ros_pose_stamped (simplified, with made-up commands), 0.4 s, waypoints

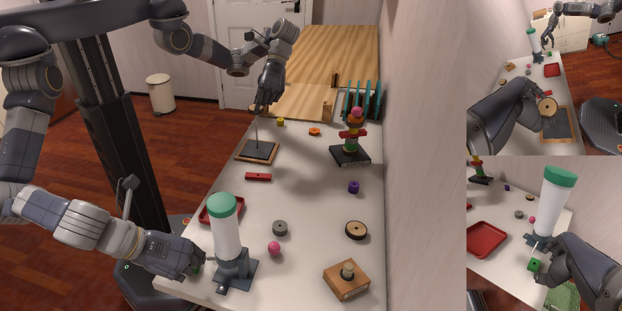R 559 -180 61, -18 33 -93, 87 49 0, 30, tips 15 16 124, 15 78 125, 6 43 74, -10 40 66, -21 39 60. L 374 271 179, -29 -24 -93, -65 76 0, 29, tips 15 -15 124, 16 -73 125, 6 -45 63, -10 -43 56, -22 -42 51. Base. Camera 936 -361 609, -60 55 -59, 71 69 -8
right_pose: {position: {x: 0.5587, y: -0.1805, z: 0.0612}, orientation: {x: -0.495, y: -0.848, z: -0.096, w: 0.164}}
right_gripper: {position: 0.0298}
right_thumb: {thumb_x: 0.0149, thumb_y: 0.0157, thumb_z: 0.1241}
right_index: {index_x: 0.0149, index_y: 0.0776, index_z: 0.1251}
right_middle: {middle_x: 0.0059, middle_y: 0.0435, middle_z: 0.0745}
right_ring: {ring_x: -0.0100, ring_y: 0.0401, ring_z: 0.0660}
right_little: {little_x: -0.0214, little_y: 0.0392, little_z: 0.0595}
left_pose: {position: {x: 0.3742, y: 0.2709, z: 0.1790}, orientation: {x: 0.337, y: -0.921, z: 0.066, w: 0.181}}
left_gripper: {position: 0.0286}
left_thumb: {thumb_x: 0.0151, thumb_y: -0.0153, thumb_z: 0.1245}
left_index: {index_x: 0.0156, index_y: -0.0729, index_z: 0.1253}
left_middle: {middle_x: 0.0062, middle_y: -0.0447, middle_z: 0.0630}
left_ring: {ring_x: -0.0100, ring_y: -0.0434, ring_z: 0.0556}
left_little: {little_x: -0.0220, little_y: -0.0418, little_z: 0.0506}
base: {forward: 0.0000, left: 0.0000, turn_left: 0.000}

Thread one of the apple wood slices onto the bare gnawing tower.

right_gripper: {position: 0.0296}
right_thumb: {thumb_x: 0.0147, thumb_y: 0.0158, thumb_z: 0.1241}
right_index: {index_x: 0.0156, index_y: 0.0777, index_z: 0.1252}
right_middle: {middle_x: 0.0059, middle_y: 0.0435, middle_z: 0.0748}
right_ring: {ring_x: -0.0100, ring_y: 0.0401, ring_z: 0.0662}
right_little: {little_x: -0.0211, little_y: 0.0389, little_z: 0.0598}
left_pose: {position: {x: 0.3745, y: 0.2713, z: 0.1076}, orientation: {x: 0.338, y: -0.921, z: 0.066, w: 0.181}}
left_gripper: {position: 0.0132}
left_thumb: {thumb_x: 0.0162, thumb_y: -0.0309, thumb_z: 0.1223}
left_index: {index_x: 0.0172, index_y: -0.0581, index_z: 0.1223}
left_middle: {middle_x: 0.0062, middle_y: -0.0448, middle_z: 0.0629}
left_ring: {ring_x: -0.0103, ring_y: -0.0428, ring_z: 0.0558}
left_little: {little_x: -0.0215, little_y: -0.0419, little_z: 0.0509}
base: {forward: -0.0001, left: -0.0001, turn_left: 0.000}
